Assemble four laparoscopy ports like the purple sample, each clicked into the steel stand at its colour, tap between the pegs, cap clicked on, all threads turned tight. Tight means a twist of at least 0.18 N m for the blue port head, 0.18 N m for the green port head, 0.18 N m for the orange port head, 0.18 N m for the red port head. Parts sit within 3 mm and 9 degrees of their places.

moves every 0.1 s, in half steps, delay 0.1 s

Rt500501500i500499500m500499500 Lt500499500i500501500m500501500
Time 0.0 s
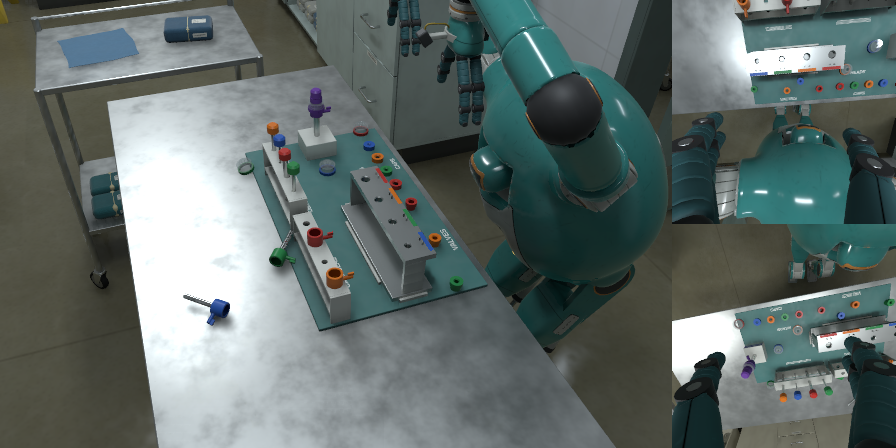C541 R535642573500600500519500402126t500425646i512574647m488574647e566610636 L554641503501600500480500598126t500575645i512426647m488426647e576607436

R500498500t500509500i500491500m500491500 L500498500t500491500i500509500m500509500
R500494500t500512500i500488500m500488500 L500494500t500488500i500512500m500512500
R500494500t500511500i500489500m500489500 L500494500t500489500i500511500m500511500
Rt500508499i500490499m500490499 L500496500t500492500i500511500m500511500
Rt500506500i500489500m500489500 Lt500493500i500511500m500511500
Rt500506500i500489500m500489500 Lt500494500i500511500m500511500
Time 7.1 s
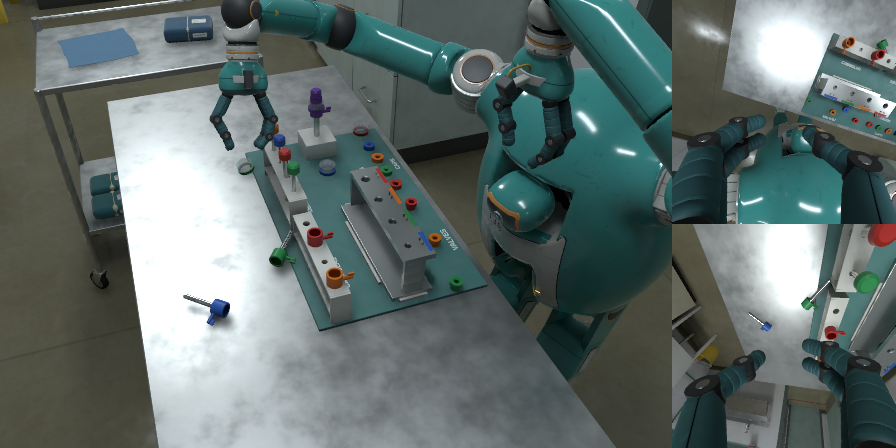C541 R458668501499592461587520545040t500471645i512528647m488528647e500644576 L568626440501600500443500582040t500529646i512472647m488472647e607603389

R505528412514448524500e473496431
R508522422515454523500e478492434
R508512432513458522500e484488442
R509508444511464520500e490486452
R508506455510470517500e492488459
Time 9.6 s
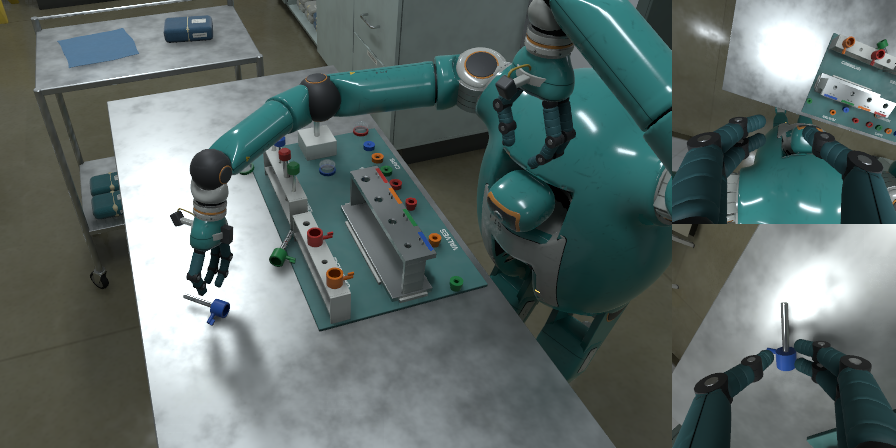C541 R440719464489597477538526589025t500479645i512520646m488520646e492661537 L568626440500600500443500582040t500529646i512472647m488472647e607603389

hold
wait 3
R484510504499500498500
R468524510
R471532507499500498500
R481534501
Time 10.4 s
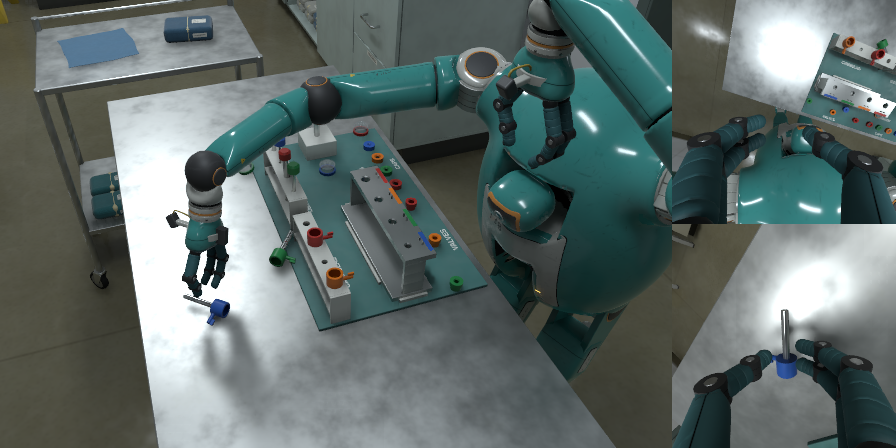C541 R436722466490597476538526589025t500478646i512520646m488520646e493663534 L568626440501600500443500582040t500529646i512472647m488472647e607603389

R488532497498502499500
R493530494498504499500t500505500i500497500m500497500
R497518495500502500500i500496500m500496500
R501506498501496502500t500506500i500496500m500496500
Rt500505500i500496500m500496500
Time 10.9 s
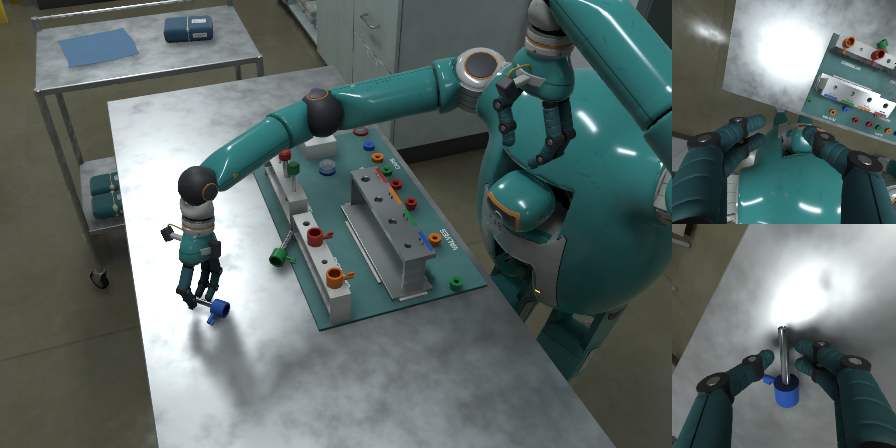C541 R434729465491596475539526588019t500482646i512518646m488518646e494666531 L568626440501600500443500582040t500529646i512472647m488472647e607603389

Rt500505500i500496500m500496500
Rt500505500i500496500m500496500
Rt500505500i500496500m500496500
Rt500505500i500496500m500496500
Rt500500499i500501500m500496500
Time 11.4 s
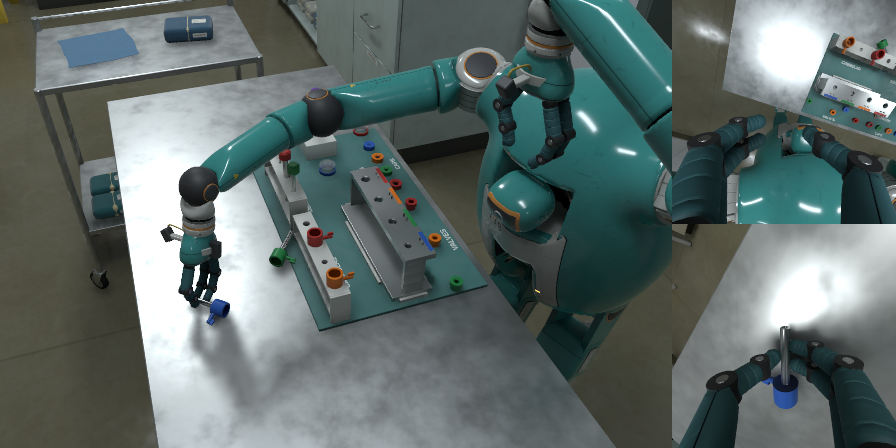C541 R434729465490596475538526589007t500489646i512513647m488513646e494666531 L568626440501600500443500582040t500529646i512472647m488472647e607603389

Rt500504498i500498499m500498499
Rt500509496i500494498m500495498
Rt500513494i500490496m500493496
Rm500492496
hold
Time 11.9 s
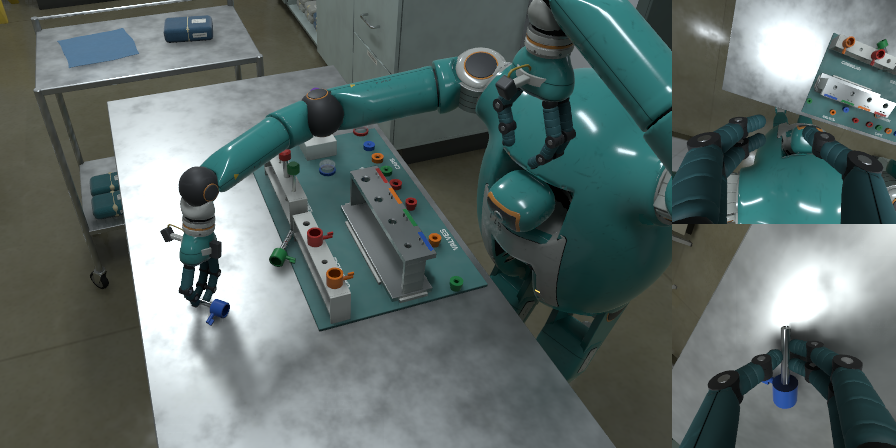C541 R434729465490596475538527589005t500491645i512513646m488512646e494666531 L568626440501600500443500582040t500529646i512472647m488472647e607603389

hold
R502476499m500492497
R511450499499502498500
R537440493494506490500
R569448491490514483500t500508497i500492497
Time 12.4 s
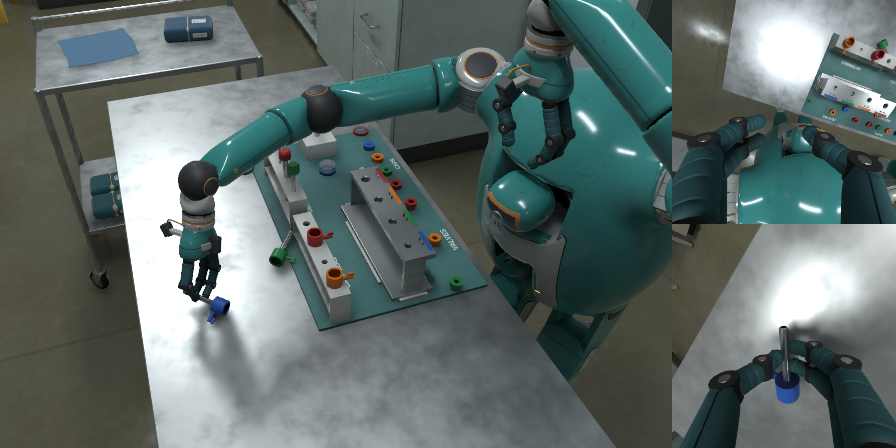C541 R436722464491596475539527588000t500497642i512508644m488507644e493662535 L568626440501600500443500582040t500529646i512472647m488472647e607603389

R590452487487518478500
R597454486486518476500t500496504i500502503m500502503
R565472490490512483500t500497504i500501503m500500503
Ri500499502m500499502
Rt500499500
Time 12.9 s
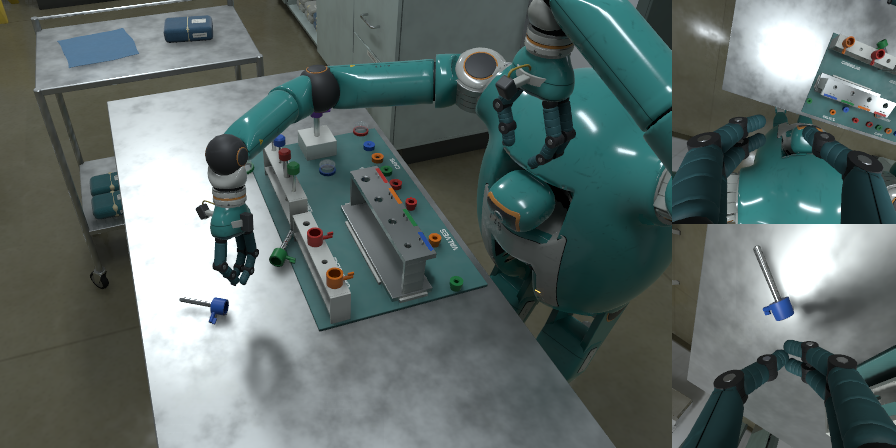C541 R456711461502594466554528579000t500495645i512508647m488508647e492660546 L568626440500600500443500582040t500529646i512472647m488472647e607603389

R498500499500500500500t500504498i500497499m500497499
R489506501505492505500t500501499i500500499m500499499 L496508493500484500500e518492496
R476516506513482514500t500493500i500506500m500506500 L491520481500462500500e537484493
R465524505518474519500t500485500i500512500m500512500 L485532463500436500500e561470495
R459530506522472520500t500485500i500512500m500513500 L478546449500414500500e558478493
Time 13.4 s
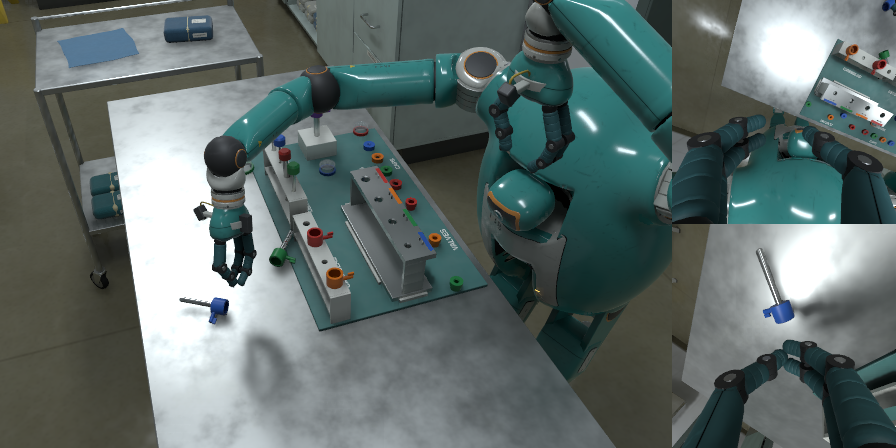C541 R452714462499596471546526585000t500492645i512509646m488509646e492660541 L567629438501600501429500570040t500529646i512472647m488472647e615599388

R459528508522472520500m500509500 L476552442499398502500e543496487
R464518505518474519500 L474552441499394502500e531504485
R478516505511484511500 L473556439500392500500e521510485
R489506501505494505500 L473554439500392500500e518510486
L474556441500390500500
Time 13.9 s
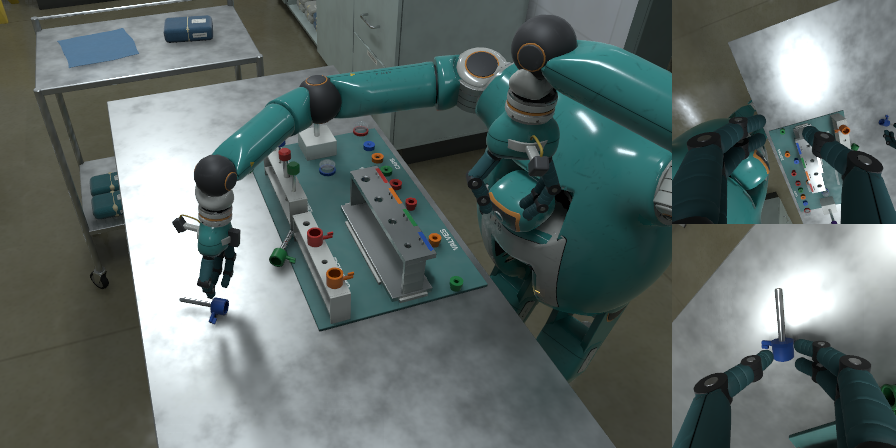C541 R443719464490598485524518596023t500480645i512519646m488520647e493660534 L560643422501600501402501482040t500529646i512472647m488472647e622600384

L474556441499392502500
R500498500 L473554439498392501500
L473556439500390500500
L475556440500392500500
L475556440499392502500
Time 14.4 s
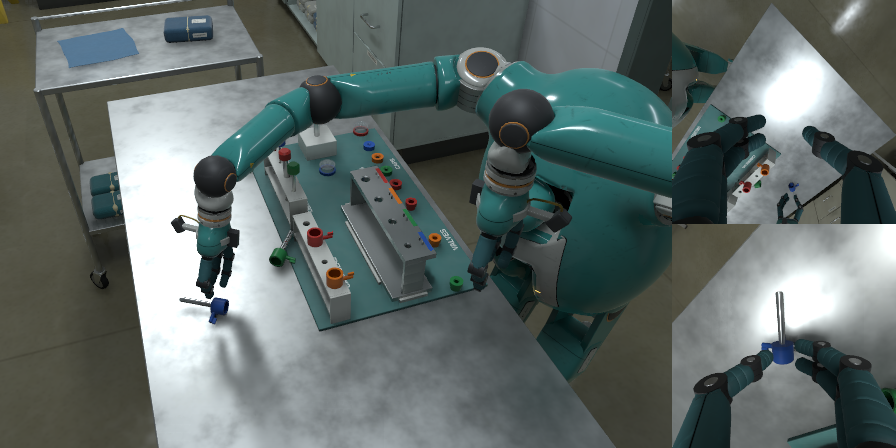C541 R443720464489598485523517596023t500480645i512520646m488520647e493660534 L553658406501600501463501407040t500529646i512472647m488472647e623604381

L474554441499394502500
L476552444499398502500
L479542455499416502500
L484532467500438500500
L491518481500464500500
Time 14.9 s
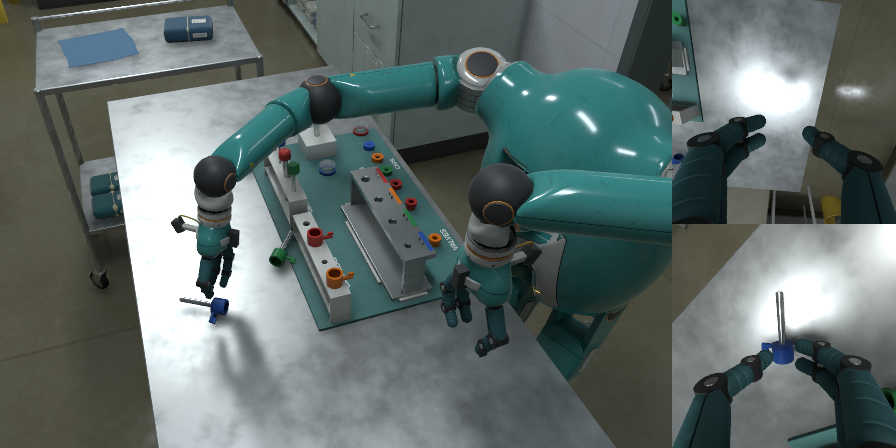C541 R443720464489598485523517596023t500480645i512520646m488520647e493660534 L547671391500600501548501412040t500529646i512472647m488472647e620608380

hold
hold
hold
hold
R479510503 L500500500
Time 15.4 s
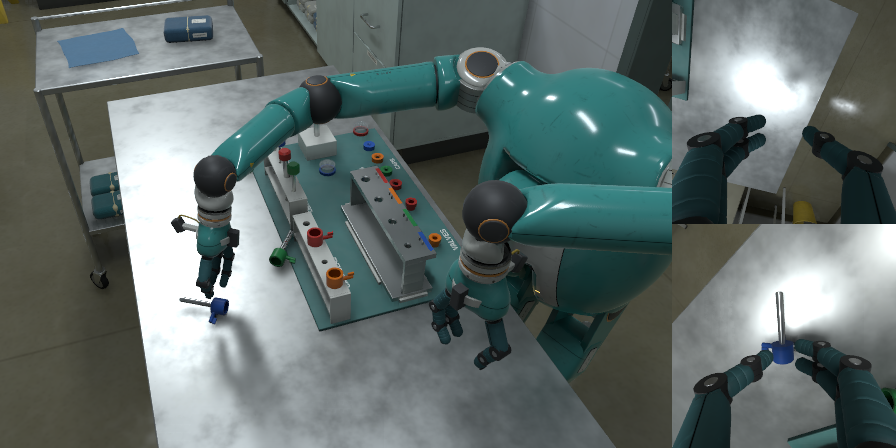C541 R443719464489598485524517596023t500480645i512520646m488520647e493660534 L546673390500600500557500418040t500529646i512472647m488472647e620608380

R460520504500498500500
R458530503
R467534500
R480536497499502502500
R491532496499504502500t500503500i500496500m500496500
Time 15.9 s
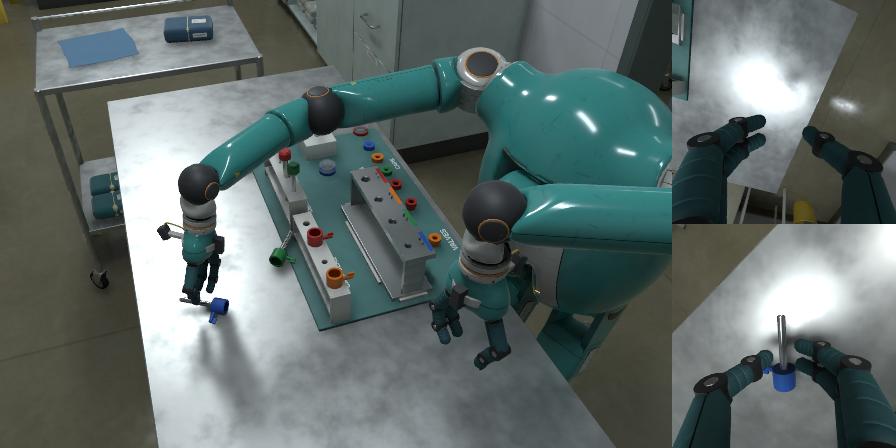C541 R435726464490598484523518596023t500480645i512520646m488520647e494663525 L546673390500600500557500418040t500529646i512472647m488472647e620608380

R496522499t500504500m500495500
R498508499500498500500i500496500m500495500
R500502500500496500500t500504500i500496500m500495500
Rt500504500i500496500m500495500
R500500500t500504500i500496500m500495500
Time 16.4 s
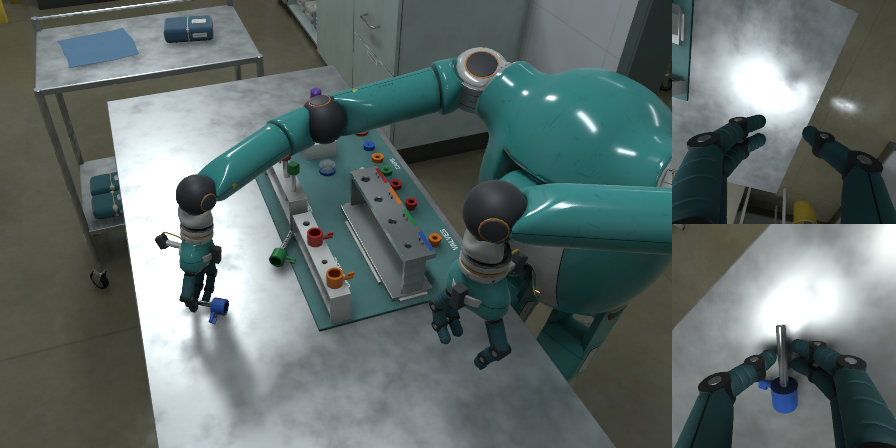C541 R434730464489598484522518596013t500484645i512515646m488514647e495665523 L546673390500600500557500418040t500529646i512472647m488472647e620608380

Rt500504500i500496500m500495500
Rt500504500i500496500m500495500
Rt500499500i500498500m500499500
Rt500504498i500497498m500496498
Rt500510495i500493497m500492496
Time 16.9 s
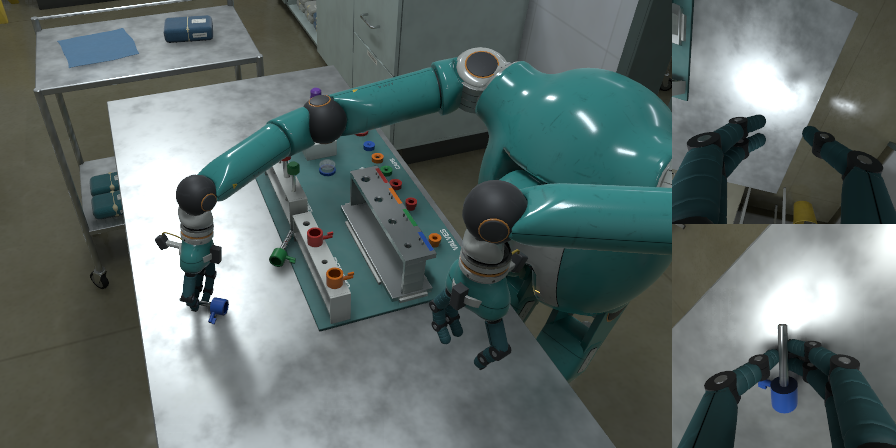C541 R434730464489598484522518596008t500486646i512511647m488510647e495665523 L546673390500600500557500418040t500529646i512472647m488472647e620608380

Rt500515493i500491496m500490495
Rt500513494
hold
Ri500491496
R500496500m500491496
